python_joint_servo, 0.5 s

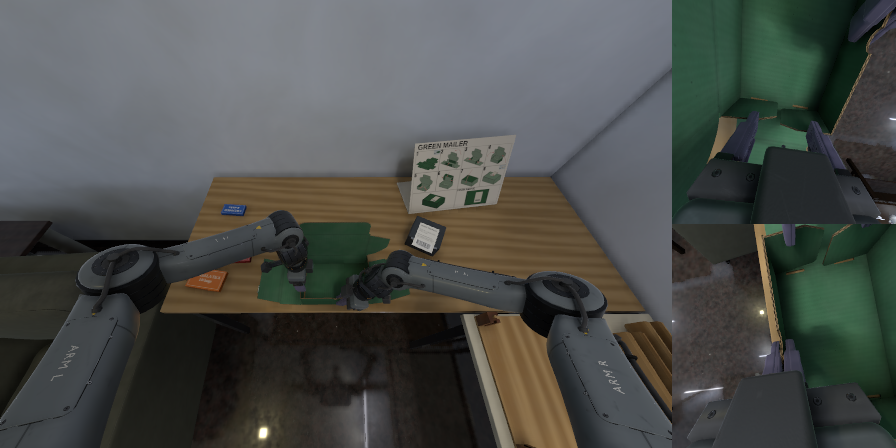R joints 67 30 -104 93 -42 -5 55, 421 -17 50, -3 48 -88, 100 1 -3, 7. L joints 75 22 -100 82 -72 -11 60, 490 117 85, -1 0 -100, -100 -2 1, 69. Torso joints 488. Base. Head 0 57. Camera 230 0 828, 54 0 -84, 0 -100 0
right.servo_j([1.165, 0.519, -1.808, 1.621, -0.725, -0.080, 0.962])
right.gripper.move(0.007)
left.servo_j([1.312, 0.392, -1.751, 1.423, -1.262, -0.184, 1.041])
left.gripper.move(0.069)
torso.move(0.488)
base.move(0.000, 0.000, 0.000)
head.move(0.001, 1.000)

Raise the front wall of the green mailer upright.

right.servo_j([1.180, 0.512, -1.824, 1.624, -0.729, -0.074, 0.981])
right.gripper.move(0.022)
left.servo_j([1.302, 0.389, -1.758, 1.407, -1.240, -0.195, 1.033])
torso.move(0.486)
head.move(0.004, 0.999)
